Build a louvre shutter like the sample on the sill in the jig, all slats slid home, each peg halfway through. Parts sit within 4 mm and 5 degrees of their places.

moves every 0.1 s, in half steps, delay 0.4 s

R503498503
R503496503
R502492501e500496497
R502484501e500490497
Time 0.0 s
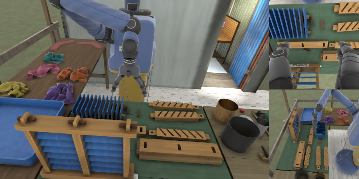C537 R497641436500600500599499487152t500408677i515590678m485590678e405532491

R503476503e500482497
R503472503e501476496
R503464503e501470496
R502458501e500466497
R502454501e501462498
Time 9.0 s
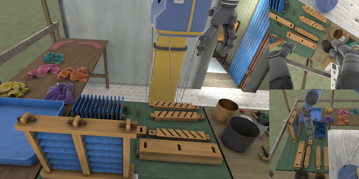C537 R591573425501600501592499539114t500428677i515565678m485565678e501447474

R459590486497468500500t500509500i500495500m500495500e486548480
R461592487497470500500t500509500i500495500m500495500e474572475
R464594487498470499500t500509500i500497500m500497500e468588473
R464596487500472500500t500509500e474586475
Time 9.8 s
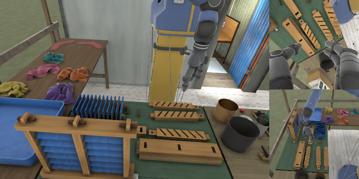C537 R572614418501600501562498578075t500448677i515545678m485545678e492470465

R474598493497480500500t500501500i500504500m500504500e478596489
R474600493497482500500
R478598492499482502500e492592491
R481598491499484502500e492598493
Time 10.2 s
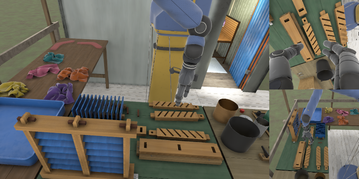C537 R564636414501600502546498589064t500454677i515540678m485540678e488487461

R481600494498486499500e495586496
R481596494498488499500
R488582495497492500500e508570497
R493570499497496500500e493582505
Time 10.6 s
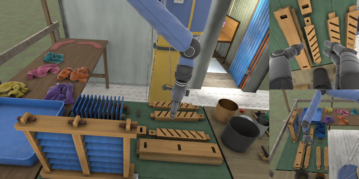C537 R559658412500600502533498594065t500455677i515543678m485543678e485506459

R497554500497498500500e496568505
R497544503
R503520500
hold
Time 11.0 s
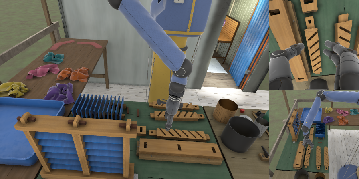C537 R555678411500600502526498597066t500455677i515543678m485543678e486523458

hold
hold
hold
hold
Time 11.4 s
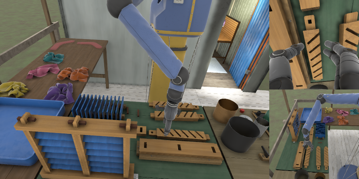C537 R554687410500600501525499597066t500455677i515543678m485543678e485533458

R503496503
R505494504
hold
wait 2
R493514496
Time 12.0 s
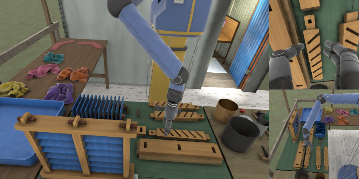C537 R554687410500600501525499597066t500455677i515543678m485543678e485533458

R487530494501500498500
R490534496
R497528500
R503518505
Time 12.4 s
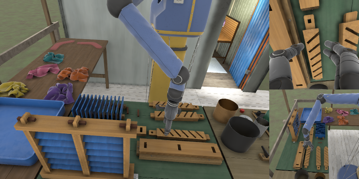C537 R554686410500600501525499597066t500455677i515543678m485543678e485532458

R505510512
R507502517
R505500515e492518506
R503502505e489528509
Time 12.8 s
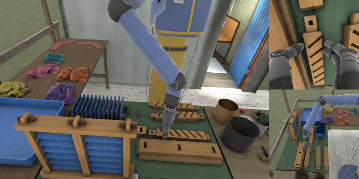C537 R552694409501600502525498597066t500455677i515543678m485543678e486538459

R501506498e498530506
R500514497t500502500
R503518500t500504500i500496500m500496500
R502512501500506500500t500505500i500495500m500495500
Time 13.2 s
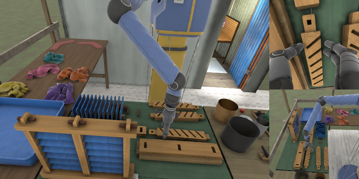C537 R553695412501600501525498597067t500454677i515543678m485543678e485540459

R499500502499512502500t500505500
Rt500500501i500495500m500500501
R500498503501504498500t500499500i500495500
R500478503501502496500t500504500i500498500m500497500
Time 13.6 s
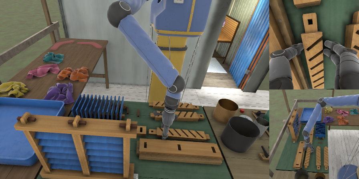C537 R553698411501600501526498597063t500456676i515542678m485542678e485544460

R502456501499500492500t500511498i500495499m500491498
R507432501499500486500t500517496i500491498m500487497
R511416499499500483500t500517496i500489498m500486497
R520404499500500482500t500513497i500489498m500488498e449456519
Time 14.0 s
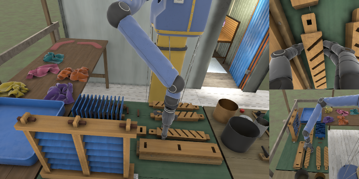C537 R553698411501600501530498595061t500456677i515536678m485543679e484545461

R528402498500500479500t500493503i500505502m500503502e452458519
R521436497502500486500
R508476499i500509502
hold
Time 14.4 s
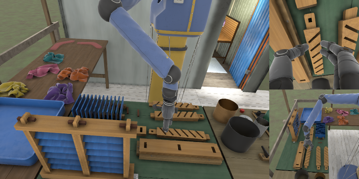C537 R554683411512599500530497595033t500473673i515528676m485530676e474538464

R502498501500500500500
R497506503499500507500t500491500i500509500m500509500
R493518505501498514500t500490500i500509500m500510500
R495532503501496520500t500492500i500508500
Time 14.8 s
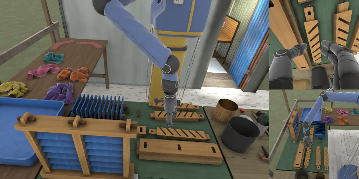C537 R558672410519598501530494595046t500465677i515533678m485533678e467532466

R492544503500496524500m500504500
R495548506500498518500
R497546503501498511500
R497530503
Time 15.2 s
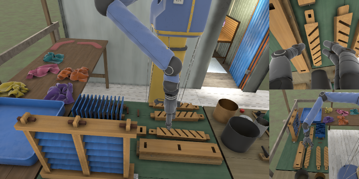C537 R556675411513599501529495596061t500457677i515541678m485541678e470532465

hold
R500498503499500502500
hold
hold
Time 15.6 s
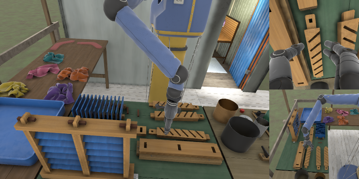C537 R555686411502600502527497596065t500456677i515543678m485543678e480537461

R502508501
R502524501499500502500
R500534503
R502536501499500502500e520524496
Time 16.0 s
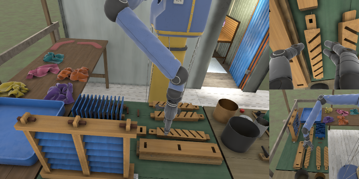C537 R554686411501600502527498596065t500456677i515543678m485543678e481537460

R502530501
R503524503
R500518500497502500500
R500514497
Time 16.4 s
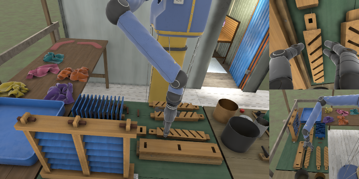C537 R554692411501600502528498596065t500456677i515543678m485543678e483541460

R501506498499500502500
R502500501
R502500501
Rt500502500i500498500
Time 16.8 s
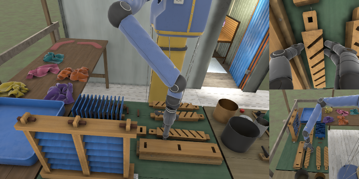C537 R554698410500600501528499596065t500456677i515543678m485544678e485544460

Rt500505500i500495500
hold
Rt500505500i500495500
Rt500505500i500495500m500499500
Rt500502500i500499500
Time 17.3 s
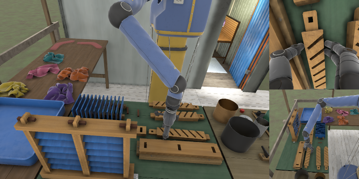C537 R554698410500600501528499596066t500456677i515543678m485545678e486545460

Rt500507498i500495499m500495499
Rt500513497i500491498m500490499
Rt500516496i500487497m500487498
R502484501500500497500
R502464501501500493500t500516496i500486497m500486498
R504440501499500489500
R510424501499500486500i500487498
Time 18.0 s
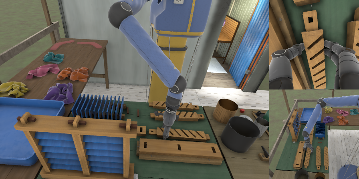C537 R554698410500600501528499596058t500461676i515538678m485544678e486545460

R517410502500500482500e452458516
R525402498500500479500e449458519
R535400496501500477500e453464520
R542404497501500477500e459472520
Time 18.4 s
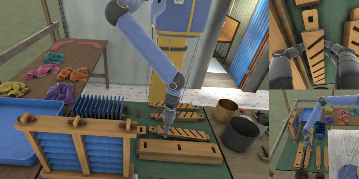C537 R554692410504600501528498596056t500462676i515537677m485543678e480541461

R552406495500500476500i500485497m500493499e467474517
R558412494500498476500i500483496m500498500
R565416495501498477500t500515497i500482496m500493499
R572424496501500477500
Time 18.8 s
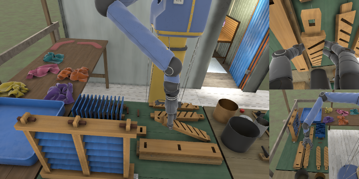C537 R560672410519598500527495596054t500462676i515538678m485539677e469532465

R580430493500500476500
R585438494500498476500e505510497
R589446492502498483500e528504482
R592454492502498494500e555490471
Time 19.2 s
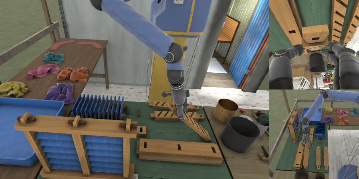C537 R572653408535594500525490596050t500464676i515539679m485533677e464526468

R593464493502500510500
R590472493502500523500e614472445
R586480495502500531500
R580488496502500534500
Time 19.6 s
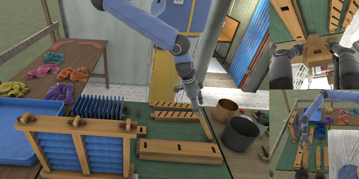C537 R590640407548588501523486596047t500464676i515540679m485528676e466526466

R578494496502500531500
R566498497502500528500
R551506496502500523500
R531518501500498516500
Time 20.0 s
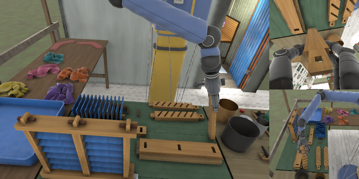C537 R608634405536593503524488596047t500464676i515540679m485528676e490520456

R513528503499494507500
R502536504500492503500
R497534503t500513497i500479496
R499524504
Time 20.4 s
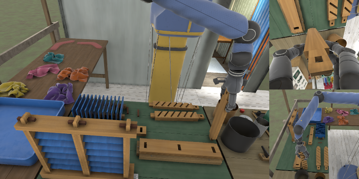C537 R622633404517598505526491596047t500465676i515540678m485528676e518514450

R499514504499498502500
Ri500481496
R499512504
R497510503t500518495i500476494m500496499
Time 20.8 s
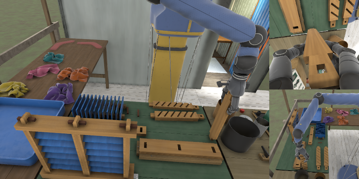C537 R624637404514599505522492597047t500465676i515540678m485528676e524515450

R497506503t500519495i500475494m500495499
R495502503t500520495
R493494502
R489482501
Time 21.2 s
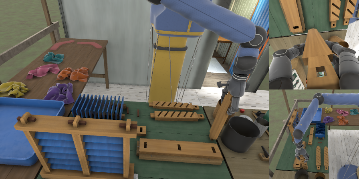C537 R625638404513599504521493597047t500465676i515540678m485528676e525515450

R483470501t500518495
R474464499t500517495i500478495m500501500
R464460496t500516495i500479495m500502500
R453458491t500515496i500478495
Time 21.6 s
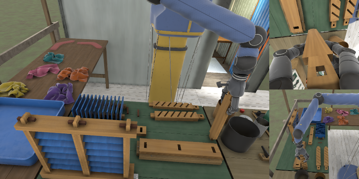C537 R624637404513599504521493597044t500465676i515540678m485524675e524515450

R440462490502500501500i500477495
R427468487i500476495
R419470483t500516495i500476494e447482512
R412476482e442480516
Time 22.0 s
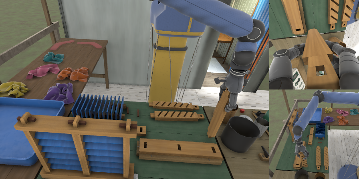C537 R618631403513599504522493597044t500465676i515540678m485524675e518511451

R404482483e437486517
R398484480502502501500e439488519
R398486480
R401488480
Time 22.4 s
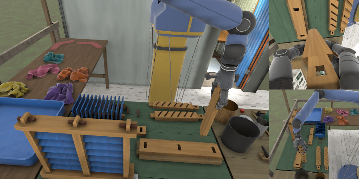C537 R603624399513599505522493597045t500465676i515540678m485526675e506506453

R399490479
R398490480
R399490482e452492522
R402490482e459490520
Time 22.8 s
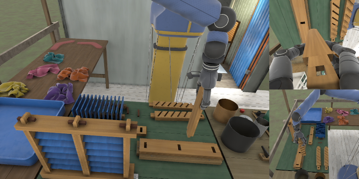C537 R581621394513599505522492597045t500465676i515540678m485526675e491502457

R407494483
R415498485
R424500487
R434500488
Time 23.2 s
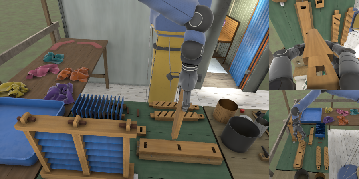C537 R558620389513599505522492597045t500465676i515540678m485526675e478500462

R447502491
R460504494
R471502496
R481502497499502502500
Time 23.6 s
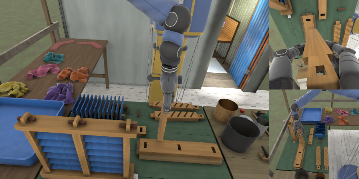C537 R539620385513599506522492597045t500465676i515540678m485526675e470500466

R490500499
R496498502
hold
hold
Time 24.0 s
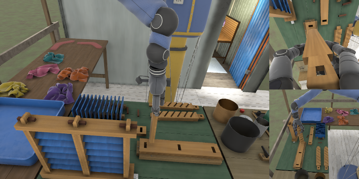C537 R529622383513599505522492597045t500465676i515540678m485526675e466501468

hold
hold
hold
hold
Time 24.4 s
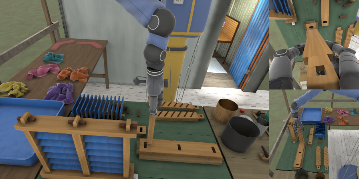C537 R527622382513599505523492597045t500465676i515540678m485526675e465501469

hold
R502496504
R500498503
R499500502
R497502500
R496502499
R494502500
R493502499
R493502499
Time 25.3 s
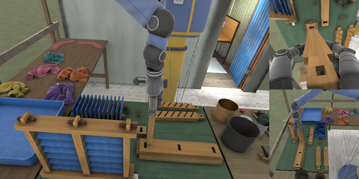C537 R526623382513599505523492597045t500465676i515540678m485526675e465501469

R494502500
R497500500
R499498502500498500500i500475494m500499500
R499498502
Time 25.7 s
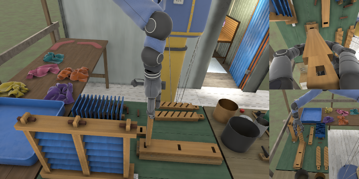C537 R524625382513599505523492597045t500465676i515540678m485526675e465502469

R502502501e511502494
R503506503
R506508502499500502500
R507512504
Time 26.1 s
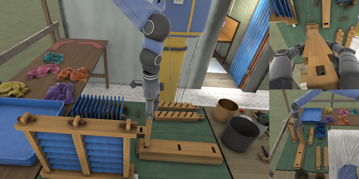C537 R523626381513599505522492597045t500465676i515540678m485525675e465503469

R507514504500500503500
R506518502
R505520504
R503520503499500502500t500515496i500476494m500501500
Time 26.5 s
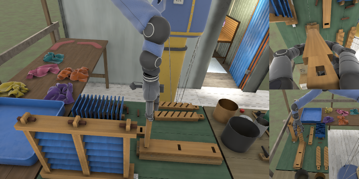C537 R524628381513599505522492597045t500465676i515540678m485525675e465503468

R503510503
hold
hold
Rt500516496i500475494m500499500
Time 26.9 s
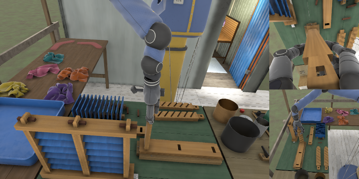C537 R524633381511599505522492597045t500465676i515540678m485525675e467506467

Rt500513497i500481496
Rt500504499i500493499m500499500
R502498504t500499500i500501500m500501500
Rt500498500i500502500m500503500
R503492503t500497500i500503500m500505500
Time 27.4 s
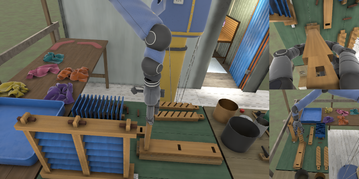C537 R524634381511599505522493597045t500465676i515540678m485525675e467507467

R503470503t500496500i500504500m500506500
R503440503t500488500i500510500m500516502
R502416504t500490500i500507500m500516502
R502402504t500493500i500502500m500513502
R502398501i500497500m500507501e508446507
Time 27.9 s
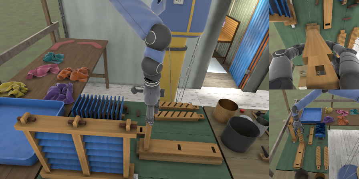C537 R524633381511599505522493597051t500462676i515543678m485528675e467507467

R505400504
R515414516
R526438531502496501500t500503501i500496500m500498501
R543488551500492503500t500503500i500498499m500498500
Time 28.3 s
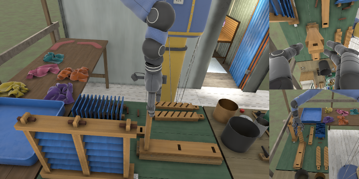C537 R524615381511599504522494597072t500452676i515550678m485544677e465498469

R556532567500492503500t500509499i500494499m500493500
R562556575500492503500t500503500i500497500m500498500
R563556573499490502500t500499500i500499500m500501500e501524493
R562556575500490500500m500502500
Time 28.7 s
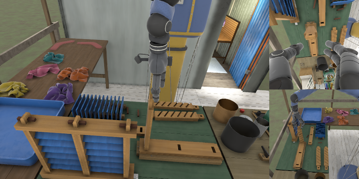C537 R528600386511599504521494598070t500453677i515546678m485545678e464487472

R562556575502490501500i500501500m500502500
R562556575499490502500t500499500
R562556575499492502500
R562556575499492502500
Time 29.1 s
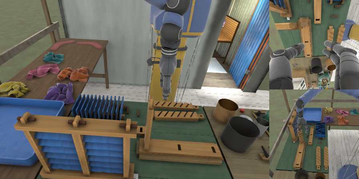C537 R540612401508600504514495599063t500457676i515542678m485542678e462491472

R562558572499490502500e525532480
R561558574502490501500
R561558574502492501500
R560558571499492502500
